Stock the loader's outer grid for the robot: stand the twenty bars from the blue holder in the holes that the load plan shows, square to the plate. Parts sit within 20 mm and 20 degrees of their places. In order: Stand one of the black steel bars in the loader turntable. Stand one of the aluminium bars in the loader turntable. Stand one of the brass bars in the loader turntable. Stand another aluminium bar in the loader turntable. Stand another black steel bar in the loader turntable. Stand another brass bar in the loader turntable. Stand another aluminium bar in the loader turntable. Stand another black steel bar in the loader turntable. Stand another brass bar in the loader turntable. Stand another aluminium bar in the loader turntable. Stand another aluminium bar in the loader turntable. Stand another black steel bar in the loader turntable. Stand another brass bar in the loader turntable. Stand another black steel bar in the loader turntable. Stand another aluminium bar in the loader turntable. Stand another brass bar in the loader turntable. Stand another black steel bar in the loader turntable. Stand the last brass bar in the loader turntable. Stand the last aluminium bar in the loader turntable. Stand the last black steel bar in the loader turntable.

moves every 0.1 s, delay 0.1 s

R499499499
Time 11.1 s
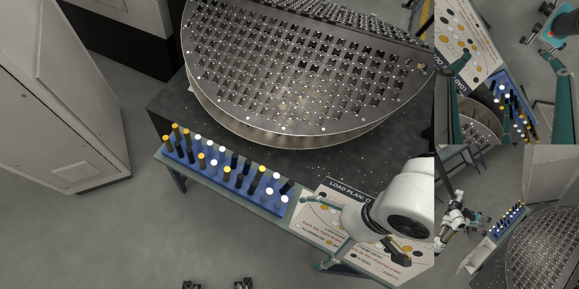C561 R578651269500600500400500496175t500404700i583548700m417548700e642619223

R499498499
R499495498e501499498
R499490498e500495498
R499485497501500500500e500490495
R498481497e500486494
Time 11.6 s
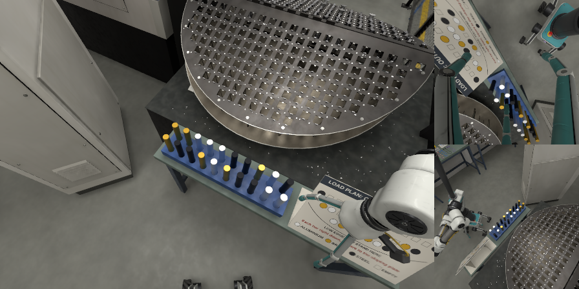C561 R578652271500600500400500496175t500404700i583548700m417548700e642620225

R499478498e500483494
R499473498e499478495
R499469498501500500500e499475494
R499466498e498472494
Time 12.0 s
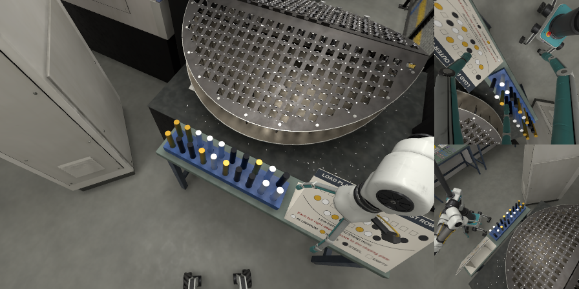C561 R578653280500600501400500496175t500404700i583548700m417548700e641622233

R499463498e497471495
R498465499e497472496
R498469499e498473495
R499469499e498473494
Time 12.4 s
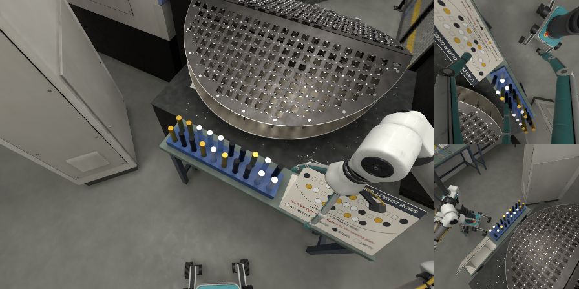C561 R577653295500600501400500496175t500404700i583548700m417548700e639624247

R499471499e499474493
R499471499e498474494
R498474499e499477495
R499473499e499475495
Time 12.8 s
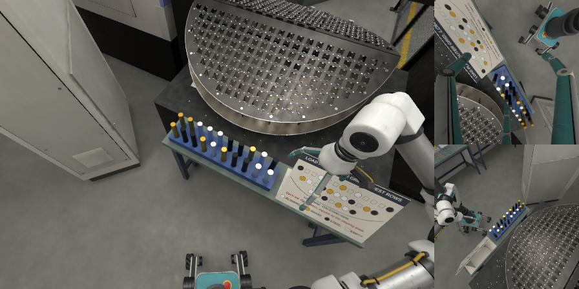C561 R577655307500600501400500496175t500404700i583548700m417548700e638625258

R499471499e499474494
R499470499e498473495
R498470499e498473495
R498471499e499474496
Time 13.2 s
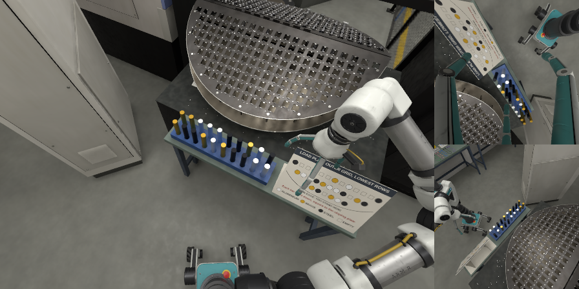C561 R576656319500600501400500496175t500404700i583548700m417548700e636626268

R499472499e499474495
R499471499e499473495
R499469500e499472495
R499470500e499472496
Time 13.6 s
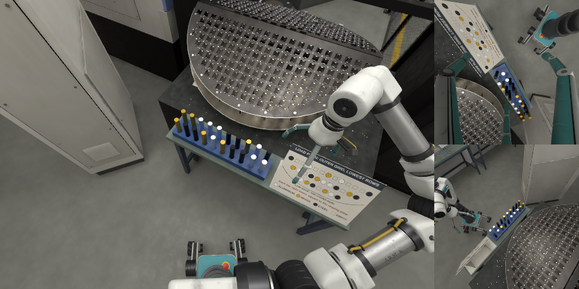C561 R576657328500600501400500496175t500404700i583548700m417548700e635627277

R499469500e499472496
R499470499e499472496
R498469499e499471496
R498469499e499471497
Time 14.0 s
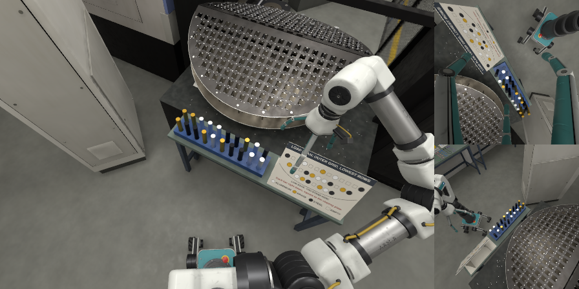C561 R575657336500600501400500496175t500404700i583548700m417548700e634627284

R498468500e499471497
R499470500e500472497
R499470499499500500500e500472497
R499470499e500472497
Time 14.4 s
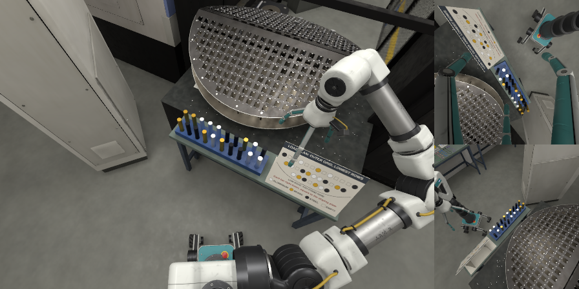C561 R575657343500600501400500496175t500404700i583548700m417548700e633627289

R499470499e500472497
R498470499e500473497
R498472499e501475497
R498472499e501475498
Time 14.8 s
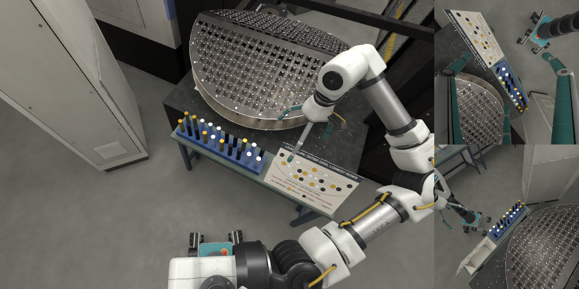C561 R575657346500600500400500496175t500404700i583548700m417548700e632626292

R499471500e501474498
R499470500e501473497
R499472499e501474497
R498473499e502475497
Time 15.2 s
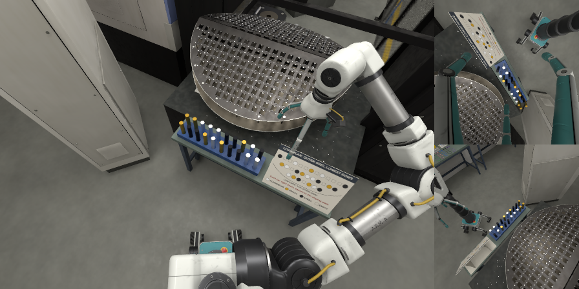C561 R575657349500600500400500496175t500404700i583548700m417548700e632626295

R498471499e502474498
R499470499e502473498
R499470499e502473497
R499473499e502475497
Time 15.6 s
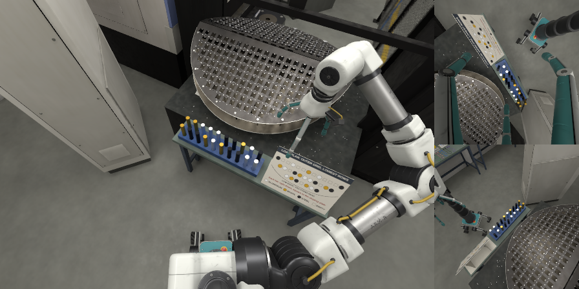C561 R575658350500600500400500496175t500404700i583548700m417548700e631627296

R499477498e503477497
R498482498e503482497
R498486498e503487497
R498491499
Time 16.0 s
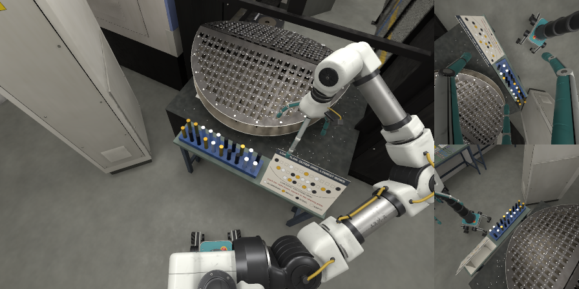C561 R575659351500600500400500496175t500404700i583548700m417548700e632627296

R499494499
hold
hold
hold
B501501500
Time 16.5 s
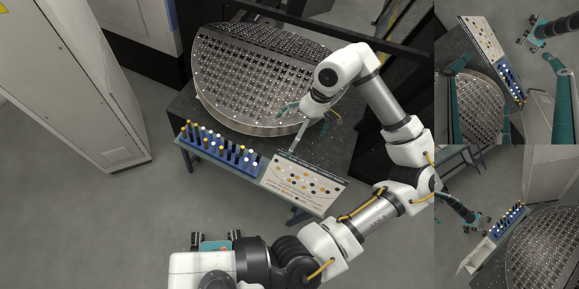C561 R575659351500600500400500496175t500404700i583548700m417548700e632626296

B505504498
B510508495
B517513493
B523518491
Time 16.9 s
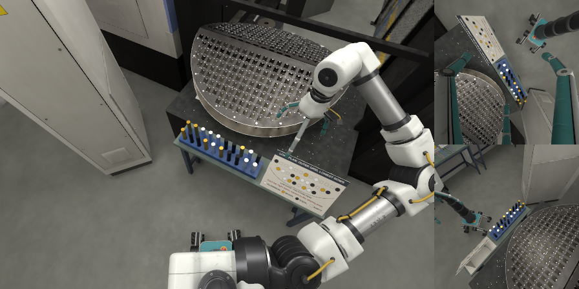C561 R574659351499600500400499496175t500404700i583548700m417548700e630626297

B528522488
B533526486
B538529484
B543532482
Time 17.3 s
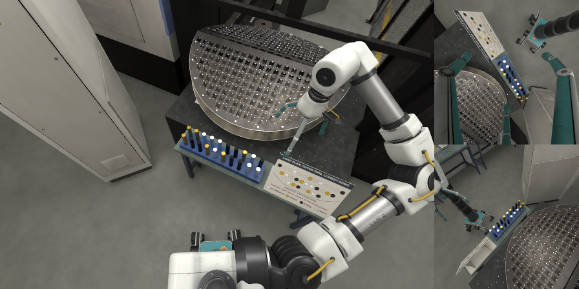C561 R573659351500600500400500496175t500404700i583548700m417548700e629626297

B546535480
B550537479
B553539478
B555541477
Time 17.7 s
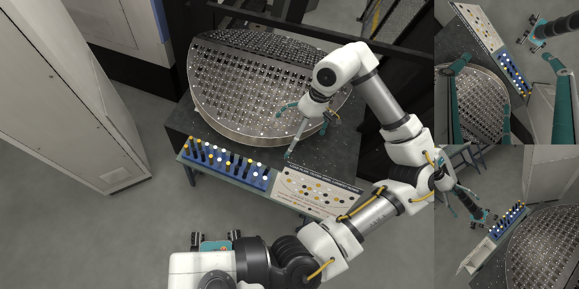C561 R573659351500600500400500496175t500404700i583548700m417548700e630626297

B556543476
B558544476
B558544476
B558543476
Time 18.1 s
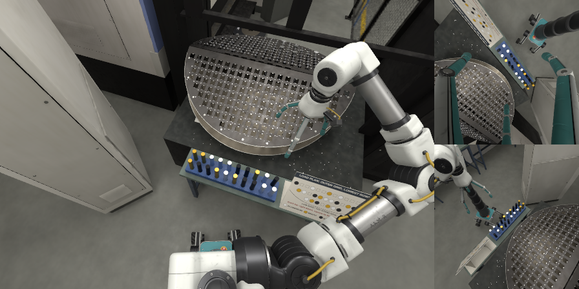C561 R574659351500600500400500496175t500404700i583548700m417548700e631626296

B557542477
B555542477
B552540478
B550538479
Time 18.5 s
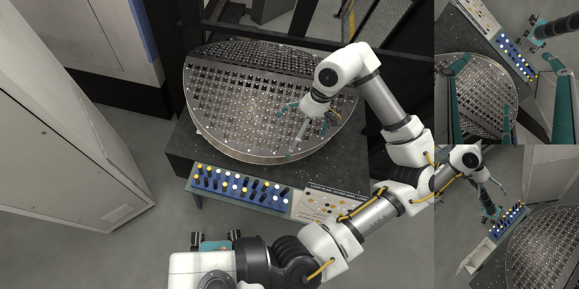C561 R575659351500600500400500496175t500404700i583548700m417548700e632626295

B547535480
B543532482
B538529484
B533526486
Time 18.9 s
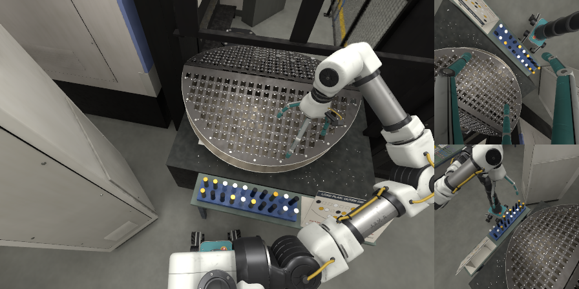C561 R575659351500600500400500496175t500404700i583548700m417548700e633626295

B528522488
B522517491
B517513493
B511508495
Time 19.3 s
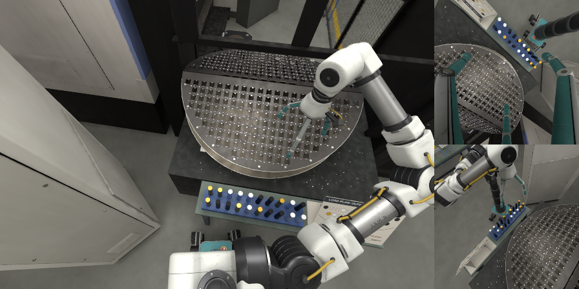C561 R576659351500600500400500496175t500404700i583548700m417548700e634626295

B505504498
hold
hold
hold
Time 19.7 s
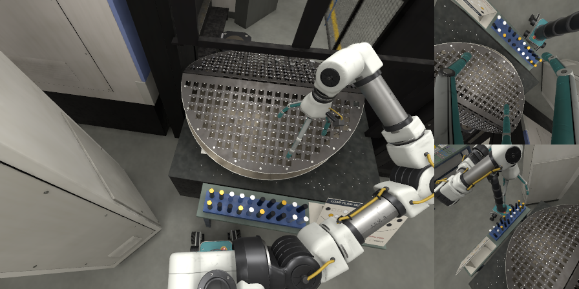C561 R576659351500600500400500496175t500404700i583548700m417548700e633626295

hold
hold
hold
hold
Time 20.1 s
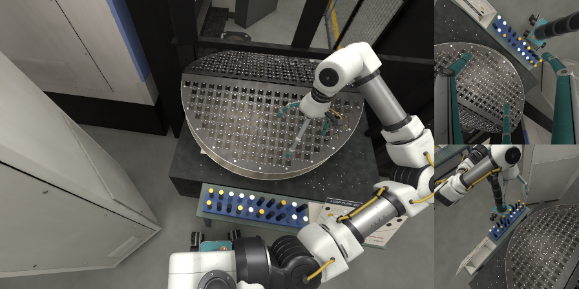C561 R575659351499600500400499496175t500404700i583548700m417548700e632626296

hold
R488512494500506500500t500501500i499499500m501499500e503499494
R478526490500513500500t500507500i494497500m506497500e504501494
R470538485500520500500t500512500i490494500m510494500
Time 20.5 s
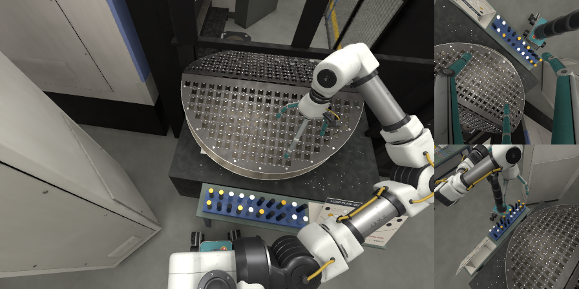C561 R573661350500600500400500499175t500405700i582547700m418547700e631626296

R465543484500523500500t500511500i490495500m510495500
R464546483500525500500t500511500i491495500m509495500
R464545484500525500500t500511500i491495500m509495500
R471536486500520501500t500511500i491494500m509494500
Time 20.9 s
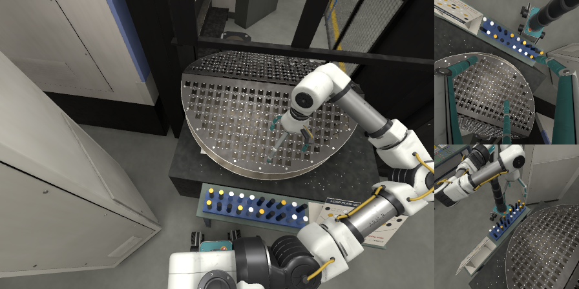C561 R563675346500600500403500524147t500421700i569540700m431540700e631627296

R480524490500514501500t500511500i491494500m509494500
R487515493500509501500t500511500i491494500m509494500
R490511494500507501500t500511500i490495500m510495500
R491510495500506500500t500511500i490495500m510495500
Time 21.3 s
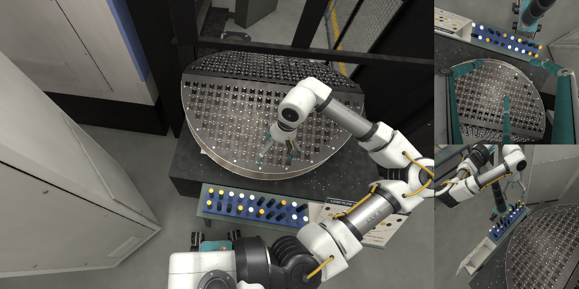C561 R557683343500600500408500539118t500436700i557533700m443533700e631629299

R491510495500506500500t500511500i490495500m510495500e501500498
R490509495500505500500t500511500i490494500m510494500e500492496
R487509495500505500500t500512500i490494500m510494500e497472490
R489509494500505500500t500512500i490494500m510494500e492452482
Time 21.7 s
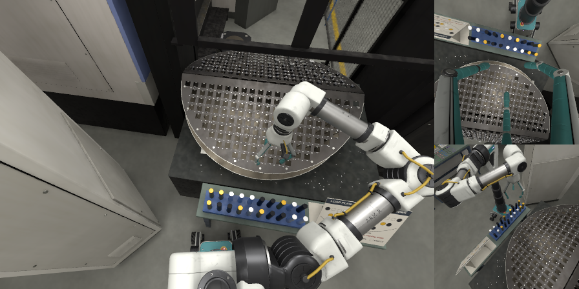C561 R554687342500600500411500545089t500450700i544526700m456526700e630628299

R488512494500507500500t500512500i490494500m510494500e486434475
R488514493500509500500t500512500i490494500m510494500e477426473
R490514494500510501500t500512500i489494500m511494500e473432475
R493511496500509501500t500506500i491495500m509495500e478451481
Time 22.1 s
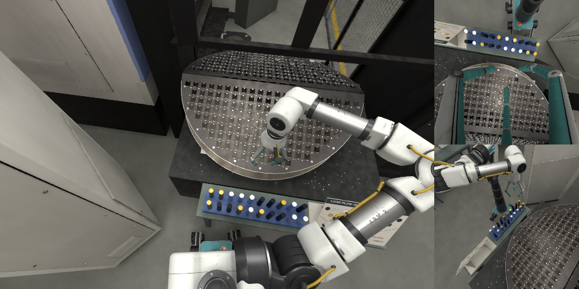C561 R550691340500600500414500551059t500466700i532518700m468518700e625609295

R497507498t500504500i495497500m505497500e488474488
Rt500504499i496498499m504498499e497491493
Rt500501500i499499500m501499500
hold
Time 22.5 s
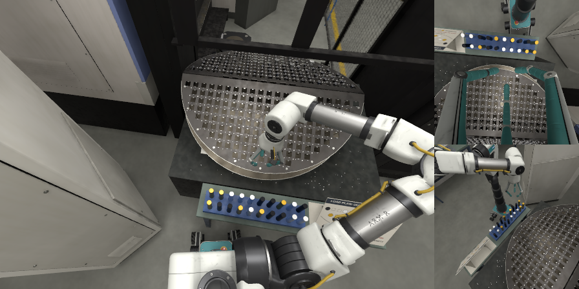C561 R549694340499600500417500556042t500473699i524514699m476514699e619596290

hold
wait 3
R497498498
hold
hold
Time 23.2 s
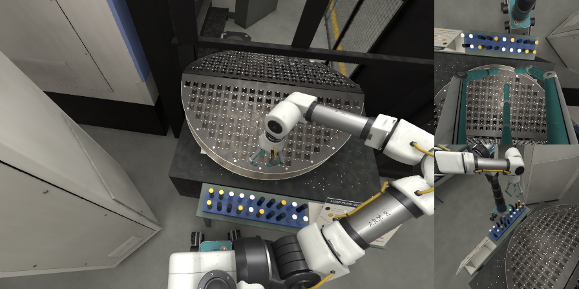C561 R549694340499600500417499556043t500472700i524514700m476514700e619596290

R498498498
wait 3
R499500499500499499500
R499501500500497499500
R499503500500494499500
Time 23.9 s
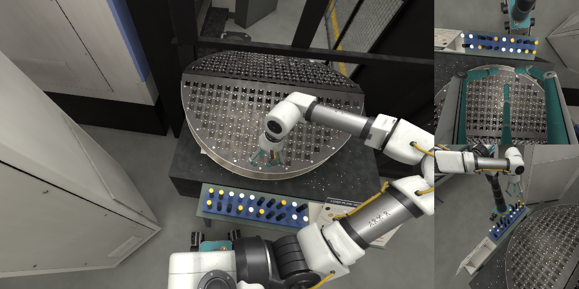C561 R549694340499600500417500556043t500472700i524514700m476514700e618596290

R499505501500490499500
R499508502500486498500
R499510503500483497500
R498513503500479497500
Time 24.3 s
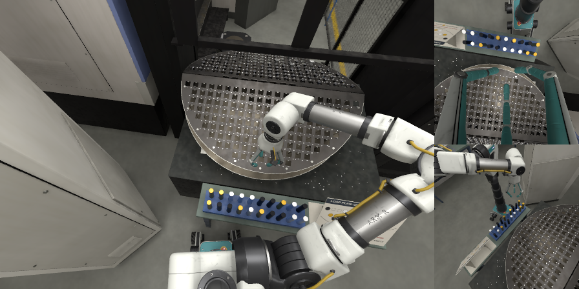C561 R549695340501600500413501548043t500472700i524514700m476514700e618597292

R498516504499476497500
R498518504499472496500e496507514
R499520505499468496500e494508516
R498522505498465496500e493509518
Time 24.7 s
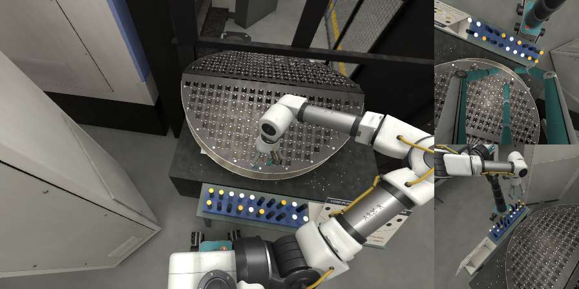C561 R549700342504600499403504525043t500472700i524514700m476514700e616598296

R497525505497462496500
R497527505497459496500
R496530505496455496500
R495531505496453496500
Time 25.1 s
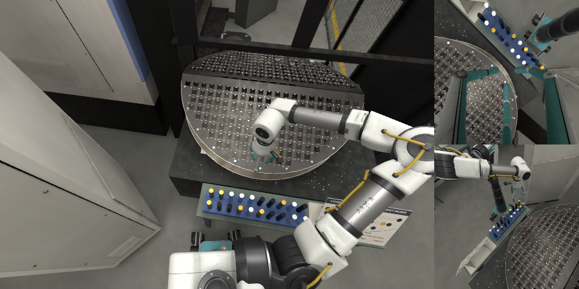C561 R549708344509600499402509485043t500472700i524514700m476514700e613601303

R493533504495450496500
R492535503494448496500
R490537502493446496500
R489538501493444496500
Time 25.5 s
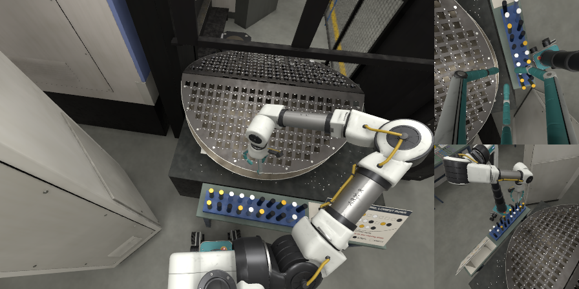C561 R548719345514599500424510436043t500472700i524514700m476514700e609606311

R488539500492443497500
R486540499492442498500
R485542497491441498500e490532524
R483542495491440499500e489534523
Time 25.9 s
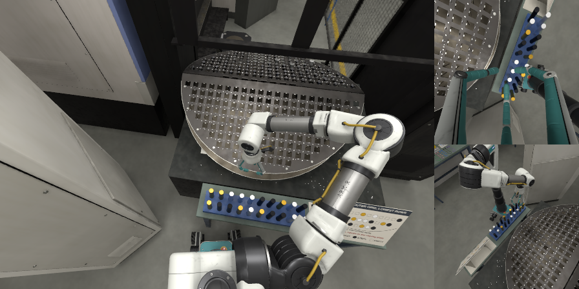C561 R545731346518598501475505403043t500472700i524514700m476514700e604614320

R481543493490439499500e488537523
R480542492490439500500e487538521
R478543490490440500500e488539520
R477542488491441501500e489539517
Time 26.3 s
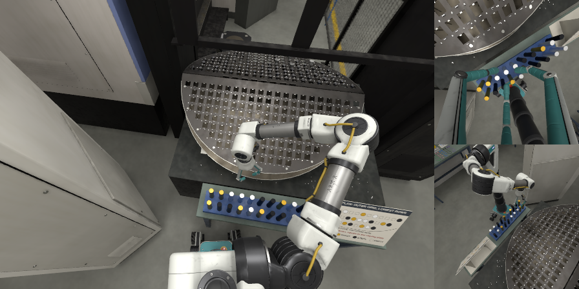C561 R540745345518598502540494409043t500472700i524514700m476514700e599625328

R476541486491441501500e488540516
R475540485492442502500e490540513
R475539483492443502500e488539512
R474537482492445503500e488539510
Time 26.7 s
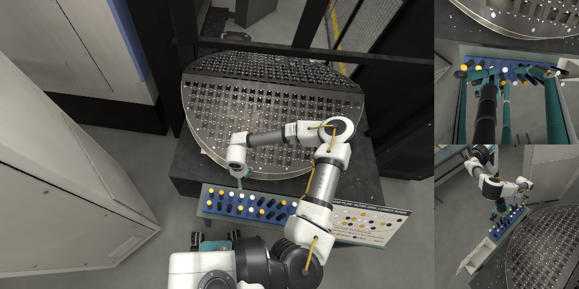C561 R533759341516599502587487453043t500472700i524514700m476514700e594637334

R474535481493447503500e489539508
R473533480494450503500e491539506
R474532479495452503500e491537505
R475529479495455504500e491534503
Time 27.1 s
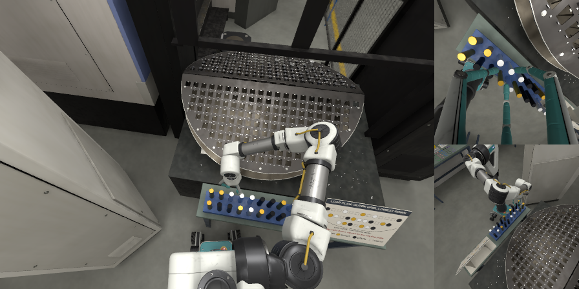C561 R525771336512599502599488510043t500472700i524514700m476514700e590650338

R475526479495458504500e493531502
R477524480496461504500e493531500
R478522481497464504500e494530499
R479520482498467504500e495526499
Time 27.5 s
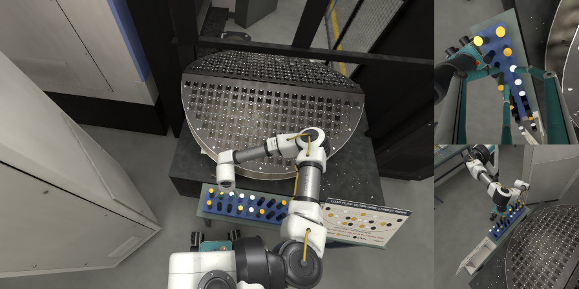C561 R517780329507600501583493555043t500472700i524514700m476514700e586660339

R481517483498470504500e495524498
R483515485499474503500e495522498
R485512486499478503500e497518498
R488510488499482502500e498515498
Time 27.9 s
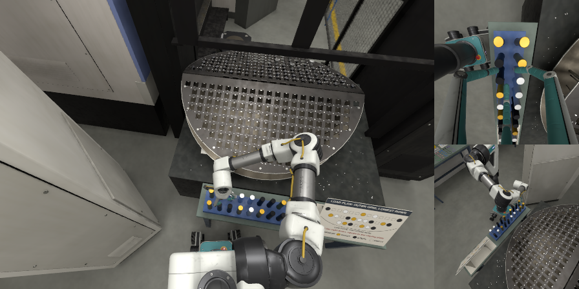C561 R511786324503600501560498580043t500472700i524514700m476514700e583668339

R490507490499485502500e499511498
R492505492500489502500e500508498
R494503495500493501500e500505499
hold
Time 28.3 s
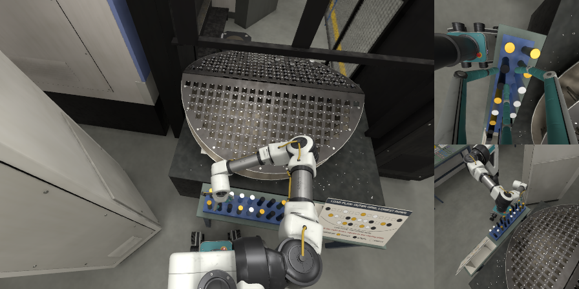C561 R508789321501600500544500590043t500472700i524514700m476514700e582672339

hold
hold
hold
R500508498
R500516498t500504500i497498500m503498500
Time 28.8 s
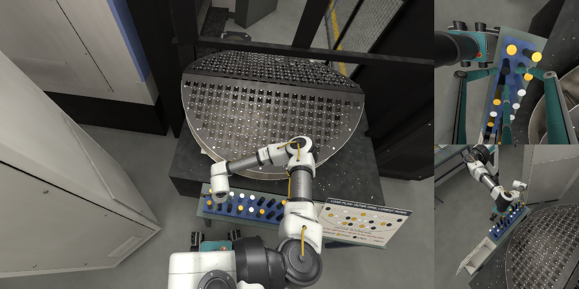C561 R507789320500600500541500591043t500472700i524514700m476514700e581673339

R500524498t500506500i495497500m505497500
R500526499500500501500t500506500i495497500m505497500
R500526500t500506500i495497500m505497500
R500523499t500506500i495497500m505497500
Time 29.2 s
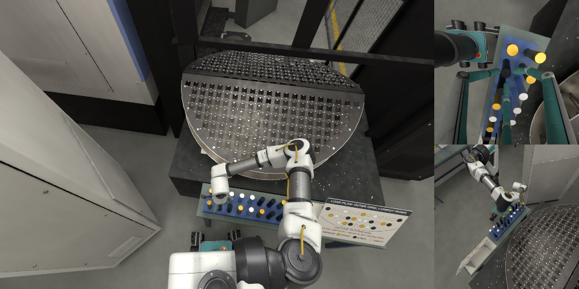C561 R507795320500600500541500591032t500478700i520511700m480511700e581677338

R499516499t500501500i495497500m505497500
Ri499500500m505497500
Rt500517494i480489492m520489492
Rt500535485i462478480m538479480
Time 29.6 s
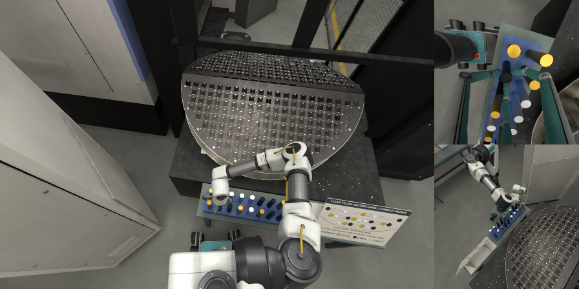C561 R507802320499600500541501591025t500480700i516509700m484509700e580681337

Rt500538483i458475476m541477476
Rt500532487i462477480m537478480
Ri461475479
Ri460475478m538476479
R500496499t500533486i459474476m539476477
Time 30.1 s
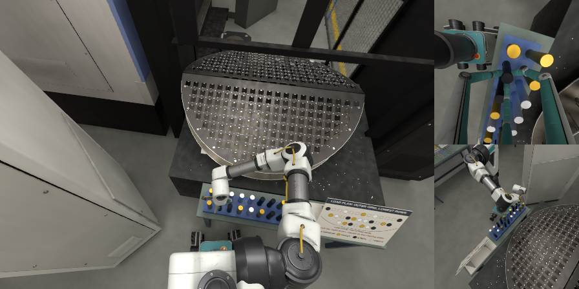C561 R507802320499600500541500591021t500484698i515509699m486509699e580681337

R499481499t500534486i458473476m540475477
R499461500i457473475m541475476
R498441500t500538483i453470470m546472471
R499429499t500542479i448468465m550470466
R499421501t500542480e514450504
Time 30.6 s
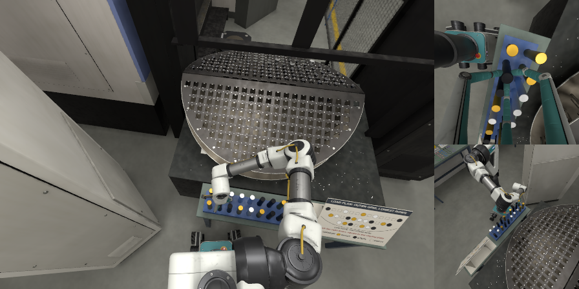C561 R507793320499600500541500591021t500484698i515509699m486508699e582676337

R498420505500500499500
R496421513501500499500i449467465
R495426521
R493432532501500499500
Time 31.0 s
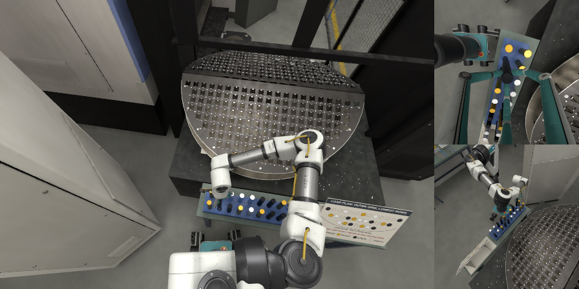C561 R507769322499600500541500591020t500484698i515509699m486509699e586660339

R491439542501500499500
R489449553502500499500
R487459561e497477500
R487469566502500499500e492485502
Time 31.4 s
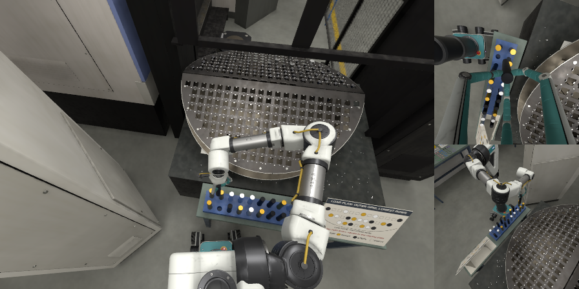C561 R504750334500600502541498591020t500484698i515509699m486509699e588648338

R486477570e488491504
R486482571e482497506
R486485572502500500500e479500507
R486487572503500500500e475503508
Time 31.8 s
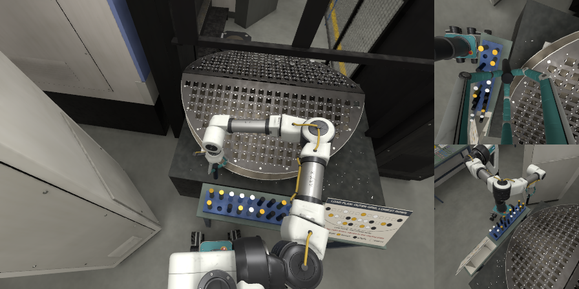C561 R501743356501600503541497591020t500484698i515509699m486509699e583645339

R486488572e472503508
R486488572503500500500
R486488572503500499500
R487489573t500541481i449466465m550469466
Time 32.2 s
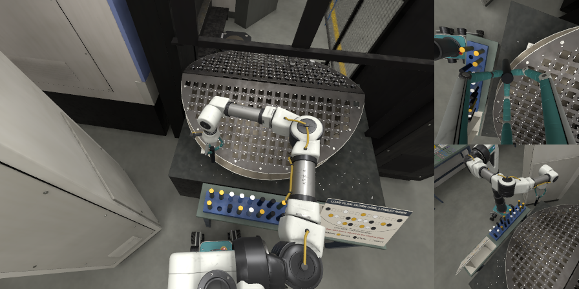C561 R496740379501600504541496591020t500484698i515509699m486509699e574646342

R489492573503500499500
R494497570503500500500
R499503566
R503506553
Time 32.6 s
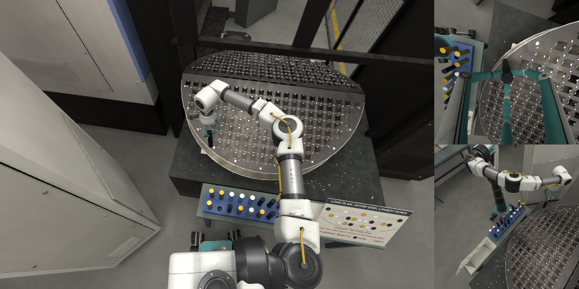C561 R493738403502600505541494591020t500484698i516509699m487509699e560649344

R505506539
R503503522
R502499510
hold
